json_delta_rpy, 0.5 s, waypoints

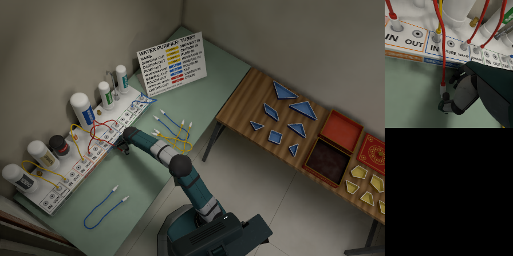R 622 165 20, -36 17 -92, 92 -12 -38, 16, tips 17 25 106, 17 69 108, 6 43 75. Base. Camera -12 351 1580, 32 -33 -89, -56 -82 11

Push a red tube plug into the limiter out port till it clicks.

{"arm": {"position": {"x": -5.3, "y": 10.5, "z": -11.2}, "rotation": {"roll": 0.0, "pitch": 0.0, "yaw": 1.0}, "thumb": {"thumb_x": 0.1, "thumb_y": -0.1, "thumb_z": 0.0}, "index": {"index_x": 0.0, "index_y": -0.1, "index_z": 0.0}, "middle": {"middle_x": -0.7, "middle_y": 0.1, "middle_z": -0.2}}, "base": {"forward": -0.1, "left": 0.0, "turn_left": 0.0}}
